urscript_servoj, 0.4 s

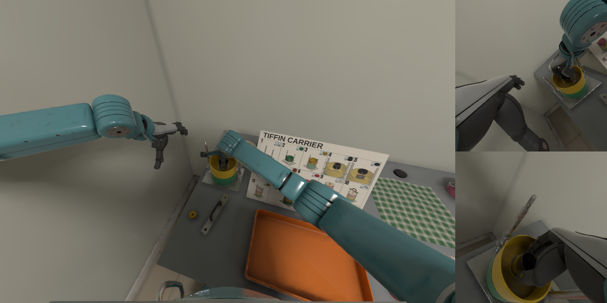R joints 55 0 -57 69 15 -75 55, 573 20 107, -5 7 -100, 100 0 -5, 36, tips 16 19 124, 21 71 126, 4 70 125. L joints 94 54 -91 118 59 -64 54, 495 185 258, 0 0 -100, -95 30 0, 96, tips 15 37 106, 21 -130 107, 4 -130 108. Torso joints 351. Base. Head 0 46. Camera 134 0 628, 70 0 -72, 0 -100 0
servoj([0.9516, -0.0011, -0.9878, 1.1994, 0.2533, -1.3070, 0.9542]) # right
rq_move(158) # right
set_thumb([0.016, 0.019, 0.124]) # right
set_index([0.021, 0.071, 0.126]) # right
set_middle([0.004, 0.070, 0.125]) # right
servoj([1.6339, 0.9460, -1.5939, 2.0632, 1.0277, -1.1149, 0.9413]) # left
rq_move(0) # left
set_thumb([0.015, 0.037, 0.106]) # left
set_index([0.021, -0.130, 0.107]) # left
set_middle([0.004, -0.130, 0.108]) # left
set_torso([0.351])
set_base([0.000, 0.000, 0.0000])
set_head([0.0009, 0.8024])

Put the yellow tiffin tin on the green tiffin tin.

servoj([0.9518, -0.0070, -0.9886, 1.1831, 0.2511, -1.2956, 0.9534]) # right
rq_move(198) # right
set_thumb([0.016, 0.035, 0.121]) # right
set_index([0.021, 0.060, 0.123]) # right
set_middle([0.005, 0.065, 0.123]) # right
set_thumb([0.015, 0.036, 0.106]) # left
set_middle([0.004, -0.130, 0.109]) # left
set_base([0.000, 0.000, 0.0001])
set_head([0.0031, 0.8020])
